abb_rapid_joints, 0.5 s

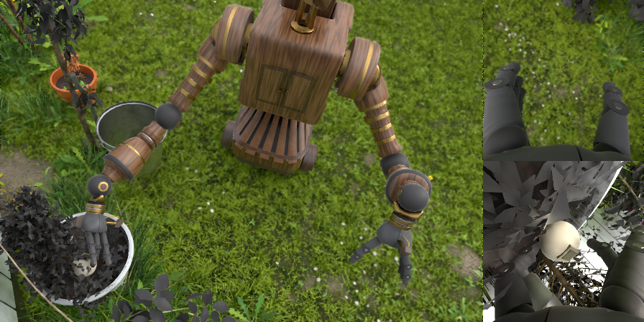R joints 38 23 43 61 -37 -96, 813 -442 229, 84 17 -52, 23 75 62, 77, tips 0 -49 144, 23 101 130, 0 46 146, -23 103 128. L joints 25 39 107 39 -96 100, 618 420 406, 52 0 -85, 0 -100 0, 126, tips 0 76 145, 23 -74 147, 0 -74 147, -23 -74 147. Torso joints 141. Camera 1094 23 1316, -61 -8 -79, -27 95 12
T_ROB_R: MoveAbsJ [38.3,23.0,42.9,60.9,-36.7,-96.1], vmax, fine, tool0;
T_ROB_R: g_MoveTo 77.0;
T_ROB_R: Set_thumb [0.0,-48.9,144.5];
T_ROB_R: Set_index [23.0,101.4,130.3];
T_ROB_R: Set_middle [0.0,45.8,145.8];
T_ROB_R: Set_ring [-23.0,103.1,128.4];
T_ROB_L: MoveAbsJ [24.7,39.3,106.9,39.3,-96.4,100.5], vmax, fine, tool0;
T_ROB_L: g_MoveTo 126.1;
T_ROB_L: Set_thumb [0.0,75.7,144.9];
T_ROB_L: Set_index [23.0,-74.1,146.5];
T_ROB_L: Set_middle [0.0,-74.1,146.5];
T_ROB_L: Set_ring [-23.0,-74.1,146.5];
Set_torso [140.9];

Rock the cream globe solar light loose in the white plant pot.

T_ROB_R: MoveAbsJ [39.0,22.5,40.7,61.6,-36.0,-98.2], vmax, fine, tool0;
T_ROB_R: g_MoveTo 72.2;
T_ROB_R: Set_thumb [0.0,-47.3,145.2];
T_ROB_R: Set_index [23.0,95.7,135.0];
T_ROB_R: Set_middle [0.0,43.1,146.9];
T_ROB_R: Set_ring [-23.0,94.3,135.8];
T_ROB_L: MoveAbsJ [24.9,39.0,106.8,39.0,-96.6,100.2], vmax, fine, tool0;
